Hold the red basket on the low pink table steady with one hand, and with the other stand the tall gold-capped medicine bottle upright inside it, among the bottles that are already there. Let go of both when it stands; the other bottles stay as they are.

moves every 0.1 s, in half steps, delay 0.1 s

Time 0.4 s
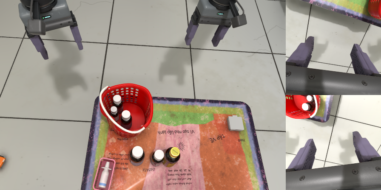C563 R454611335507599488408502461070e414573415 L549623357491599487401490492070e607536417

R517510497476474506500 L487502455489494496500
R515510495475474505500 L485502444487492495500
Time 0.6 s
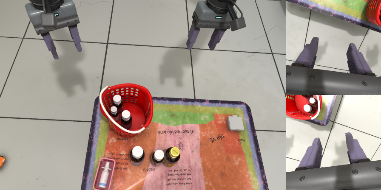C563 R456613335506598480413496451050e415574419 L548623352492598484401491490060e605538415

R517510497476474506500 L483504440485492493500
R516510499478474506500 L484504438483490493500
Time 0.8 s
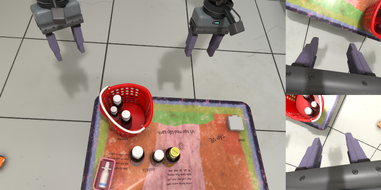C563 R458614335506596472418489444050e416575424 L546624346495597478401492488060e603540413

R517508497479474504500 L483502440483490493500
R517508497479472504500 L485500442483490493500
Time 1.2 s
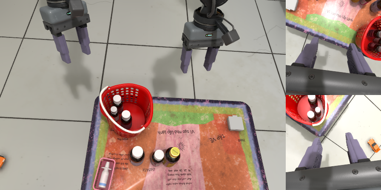C563 R462616334510590458433475430050e420576435 L542624332503594466402496481060e597545408

R516508499481470504500 L487502444481490492500
R516508499481470504500 L486502446481490492500
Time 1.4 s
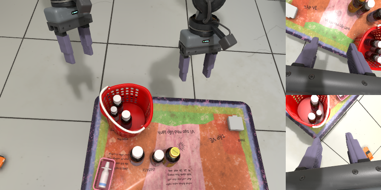C563 R463617334513587453441468426050e422576440 L541625326507591460403498477060e594547406

R516508501483470505500e498498532 L486500446481490492500
R516508501483470505500 L486500446483490493500
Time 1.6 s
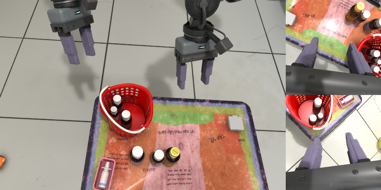C563 R465618334517584448451462422050e423576445 L539625320512588454404499473060e592548404

R516508499483470505500 L486500446483490493500
R518508500485468505500 L484500446481490492500
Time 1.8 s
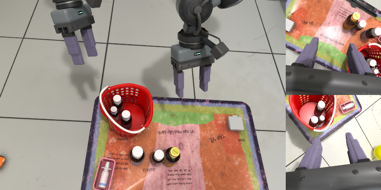C563 R467618334522581445461456419050e422576448 L538625314516585449405500469060e589549401

R520510502485468503500 L487498444481490492500
R520510502485468501500 L487498442483490493500
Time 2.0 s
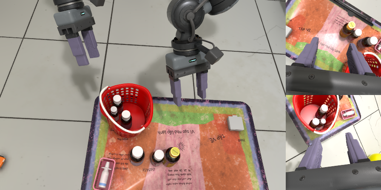C563 R469619334527578444473450418050e422575449 L536625308521580444406500466060e587549397

R522510504487468502500 L485500442483490493500
R522510504487466502500 L483500440483490493500
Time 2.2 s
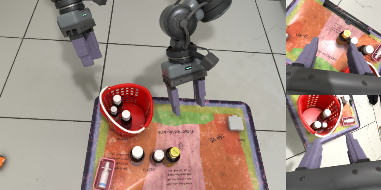C563 R472621335534575443483445418050e421575450 L535625301526576440408501462060e583548392

R522510502488466500500 L483500442483490493500
R522512504490466500500e482504480 L485500442485492495500
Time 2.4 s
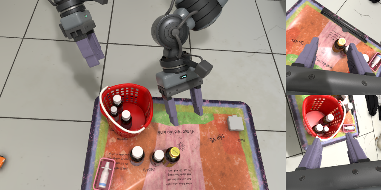C563 R474622335541573445494441419050e420575450 L533625294530571436409501458060e578547387

R526512505490466498500e479504473 L486500448487494495500
R527514507493466496500 L488500459491494496500
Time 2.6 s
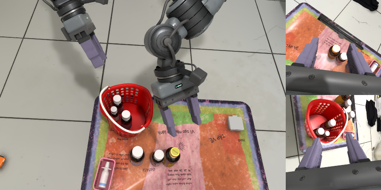C563 R477623336548570447505438422050e418576448 L531625288533567433411500455060e572547382

R529514508493468496500 L490500469495496497500
R527516507493470496500 L494500478496498497500
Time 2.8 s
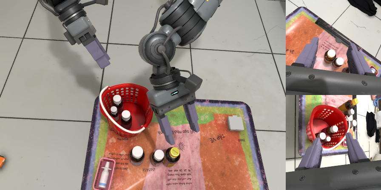C563 R480625336555568452514436425050e417576445 L530625284536564432412500453060e567547379

R521512506497478495500 L498500487
R507504504498490498500 L501500496498500500500
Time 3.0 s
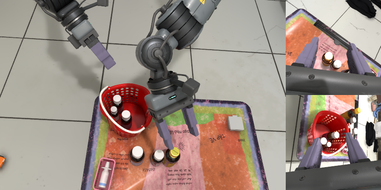C563 R483626337561566456521433428050e415576441 L529625282537563432412500453060e564547377

L500500500
R502500502
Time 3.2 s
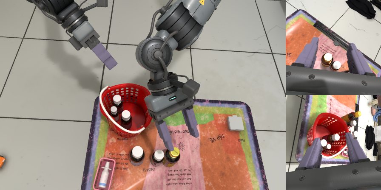C563 R483626337562565457522433429050e415576440 L529625281537562431412500453060e563547377

hold
hold
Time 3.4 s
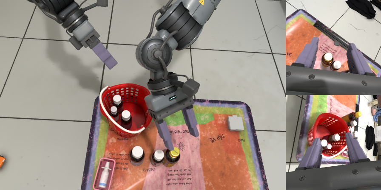C563 R484627338563565458522433429050e415576440 L529625282537563431412500453060e563547377

hold
R498500498
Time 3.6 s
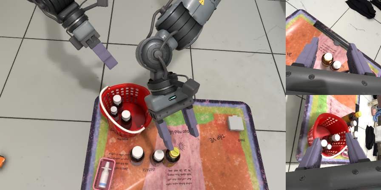C563 R484626337562565458522433429050e415576440 L529625281537563431412500453060e563547377

hold
R500500500
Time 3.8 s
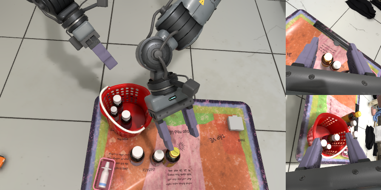C563 R483627337562565457522433429050e415576440 L529625281537563431412500453060e563547377

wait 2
L500502500
R500510500e500512498 L500512500e498514502
R500528500e500528498 L500528500e500530502
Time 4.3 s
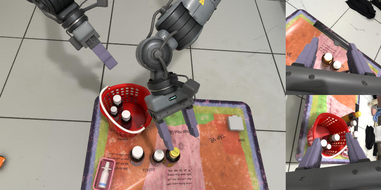C563 R484626337562566457522433429050e415576440 L529625281537563431412500453060e563547377

R500542500e500540498 L500542502e498540500
R500548500e500542498 L500548502e496542499
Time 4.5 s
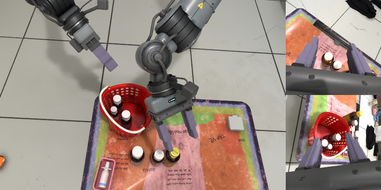C563 R484630337562566458522433429050e415579439 L529628281537563431412500453060e563550377

R500548500e500540498 L498548500e494542499
R500542500e500540500 L498542500e498540500
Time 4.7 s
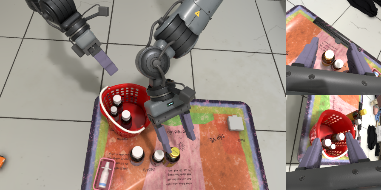C563 R484635337562566458522433429050e415584439 L529634282537563431412500453060e563555377

R500528500e500540500 L500528500e506538501
R500512500e500526500 Le508522502
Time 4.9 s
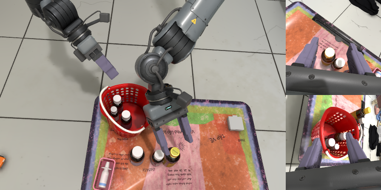C563 R484640337563565458522433429050e415588439 L529639281537563431412500453060e562559377

hold
L500500498
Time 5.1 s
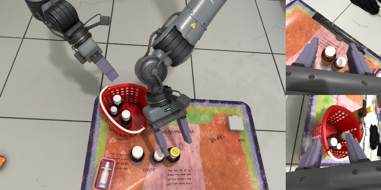C563 R484642337562566458522433429050e415592439 L529640282537563431412500453060e563562377

hold
hold
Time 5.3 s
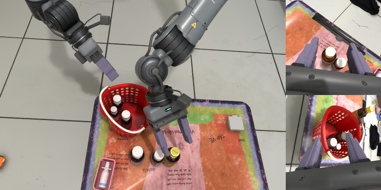C563 R484641337562565457522433429050e415591439 L529640281537563431412500453060e563562377

R507520507500500500484 L505518497500500500483
R514538511502502500500 L510536490
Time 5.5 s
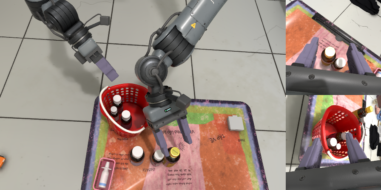C563 R484642337562566457522433429050e415591439 L529640281537563431412500453060e563562377

R516550503 L511546488
R516552491500502500500 L509548487502500500500
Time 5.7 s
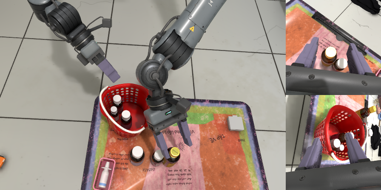C563 R485646338562566458522433429050e416591440 L530644280537563431412500453060e560563377

R512540482 L506542491
R508526481 L503528495
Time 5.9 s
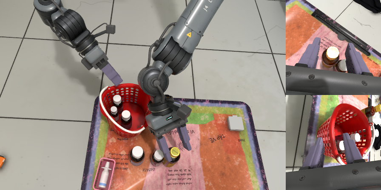C563 R487652338562566457521434428034e417591438 L531650279537563432412500453046e556564377

L501514496
R500504500
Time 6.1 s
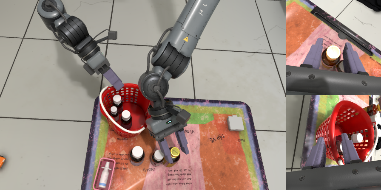C563 R488655335562566457521433429034e419591435 L531653278537563432412500453043e552565377

hold
R500500502500500500475 L500500502500500500478
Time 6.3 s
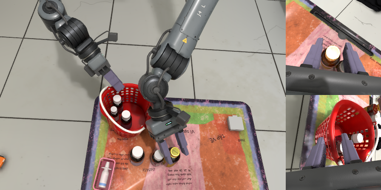C563 R488655335562566457521433429034e419591435 L531654278537563432412500453043e551565377

hold
R500500498
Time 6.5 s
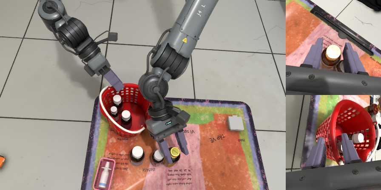C563 R488655335562566457521433428034e419591435 L531654278537563432412500453043e551565377

hold
hold
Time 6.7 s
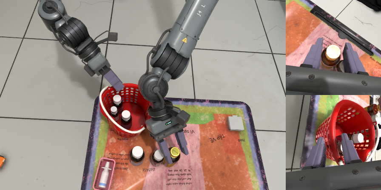C563 R488655335562566457521433429034e419591435 L531654278537563432412500453038e552565377

hold
hold
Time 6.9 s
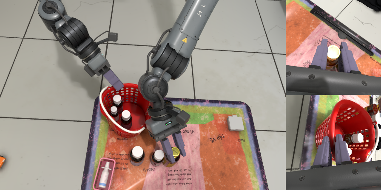C563 R488655335562566457521433428013e419591435 L531654278537563432412500453026e552565377

L502500500500500500495
hold
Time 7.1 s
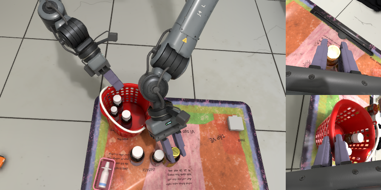C563 R488655335562566457521434428013e419591435 L531654278537563432412500453025e552565377

hold
L500500500
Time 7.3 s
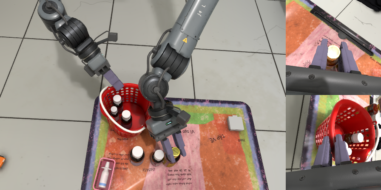C563 R488655335562566457521434428013e419591435 L532654278536563432412500453025e552565377

hold
hold
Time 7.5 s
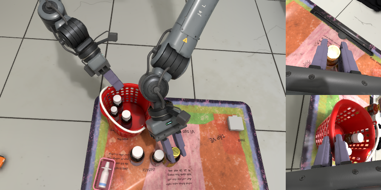C563 R488655335562566457521434428013e419591435 L531654278537563432412500453025e552565377

hold
hold
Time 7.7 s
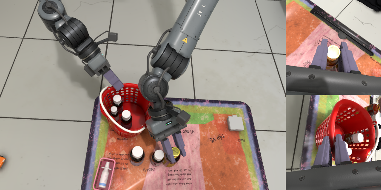C563 R488655335562566457521434428013e419591435 L531654278537563432412500453025e552565377

R500502502
hold
